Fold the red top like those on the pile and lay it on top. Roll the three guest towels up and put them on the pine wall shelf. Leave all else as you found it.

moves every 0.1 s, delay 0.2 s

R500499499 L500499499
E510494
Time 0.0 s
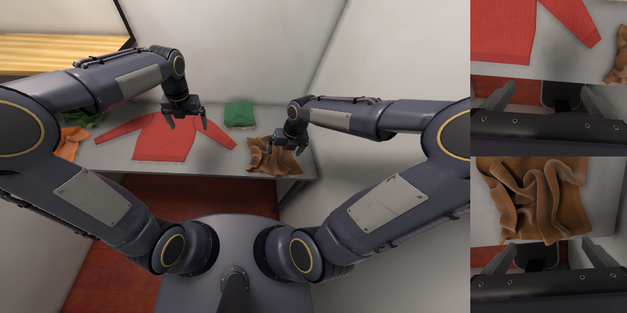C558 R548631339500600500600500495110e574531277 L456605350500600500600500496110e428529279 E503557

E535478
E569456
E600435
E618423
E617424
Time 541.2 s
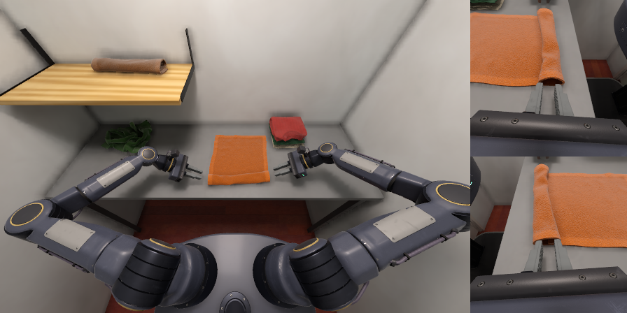C552 R544652347420560500483478596019e626589281 L460652342580560500483522404019e368609278 E500552

R497501501525482500500 L503501501525518500500
R495502501524482500500 L505502501524518499500
R495503501522483501500 L505503501522517499500e503522503
R494503501521484501500 L506503501521516499500e504522504
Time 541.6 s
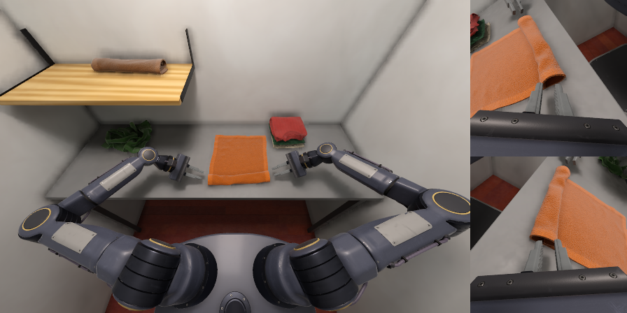C552 R544652347420560500463450578019e627597281 L461652342580560500462550422019e369617279 E500552

R494503501520485501500 L506503501520515499500
R494503501518487501500 L506503502518513499500
R496502501511492501500 L504502501512508500500
hold
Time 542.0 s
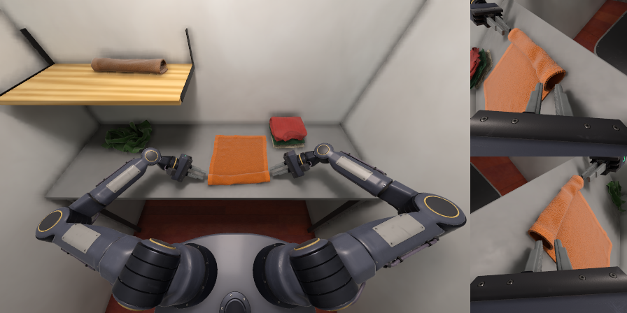C552 R541654348419559500448429546019e628605282 L464654343581559499448571453019e370624280 E500552

R500499499501500500500
hold
hold
hold
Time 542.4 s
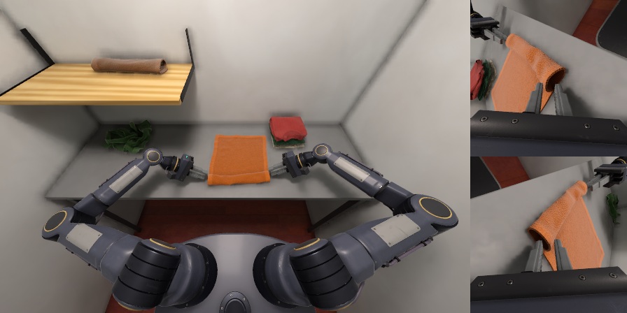C552 R540654348419559500447426542019e628606282 L464654343581559500446573458019e371625280 E500552

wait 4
R497501500 L504500498
R493503500 L509502498
R491503500 L511503499
R491502500 L511502500
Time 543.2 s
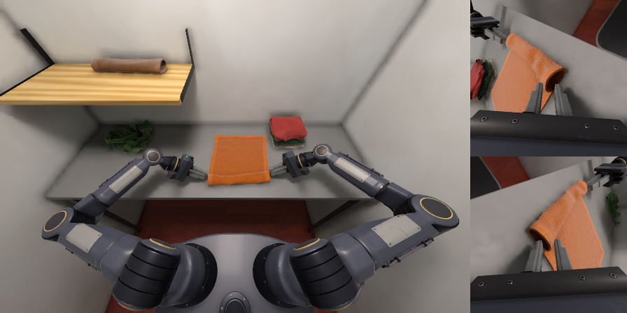C552 R539655348419559500447427542019e628606283 L466654343581559500446573458019e371625281 E500552

R490501499 L511501500500499500500
R489500499499501500500 L511501499499499500500
R489499500498502500500 L511502499498498500500
R490499500497502500500 L511501500497498500500
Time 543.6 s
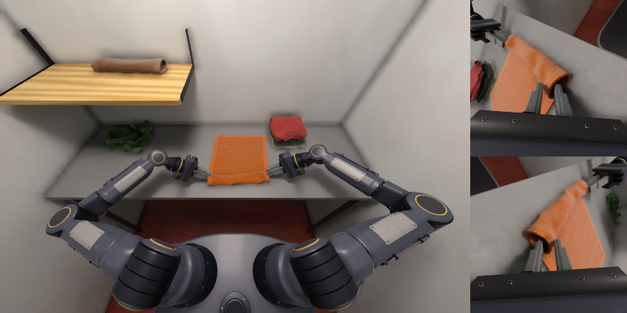C552 R536655349419559500447427542019e627606285 L470655343581559500447573457019e372625284 E500552

R491500501496503500500 L509501500496497500500
R494500500494504500497 L505501500495496500497
R497500500490507500496 L502501499492494500508
R499501500486510500505 L500501499488492500505e500498501
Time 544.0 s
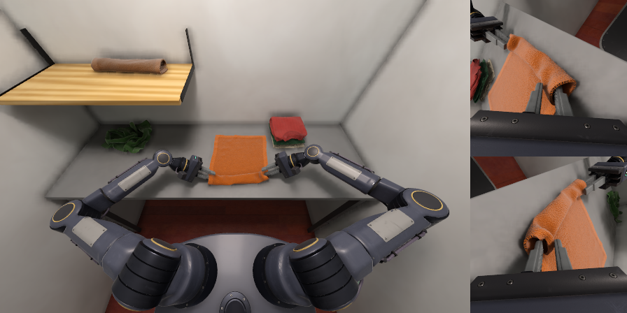C552 R532656349419559500449430549019e625605288 L474656343581559500449570451019e373624286 E500552

R501501501481514500500 L499501500484489500500
R502502501478516500493 L498501500482487500490
R502501500479515500493 L498501500484488500492
R501501500485511500500 L499500500489491500495
